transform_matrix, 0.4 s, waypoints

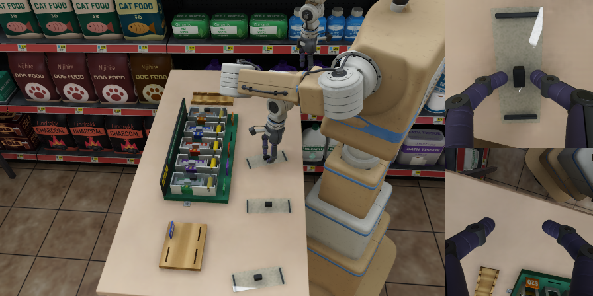R 326 -190 177, 0 0 -100, -70 71 1, 54, tips 0 -36 146, 0 35 146. L 281 150 26, 10 12 -99, 76 -65 0, 25, tips 0 21 146, 0 -20 147. Base. Camera -189 956 1051, 44 -53 -72, -80 -59 -6
right matrix: -0.709 -0.705 -0.005 0.326 -0.705 0.709 0.003 -0.190 0.001 0.005 -1.000 0.177; gripper: 0.054; thumb: 0.000 -0.036 0.146; index: 0.000 0.035 0.146
left matrix: 0.638 0.763 0.101 0.281 0.753 -0.646 0.124 0.150 0.160 -0.003 -0.987 0.026; gripper: 0.025; thumb: 0.000 0.021 0.146; index: 0.000 -0.020 0.147
base: 0.000 0.000 0.000

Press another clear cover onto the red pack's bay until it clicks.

right matrix: -0.716 -0.698 -0.002 0.326 -0.698 0.716 0.000 -0.189 0.002 0.001 -1.000 0.177; thumb: 0.000 -0.035 0.146; index: 0.000 0.036 0.146
left matrix: 0.644 0.759 0.099 0.281 0.750 -0.652 0.116 0.150 0.152 0.000 -0.988 0.026; gripper: 0.017; thumb: 0.000 0.017 0.146; index: 0.000 -0.015 0.147
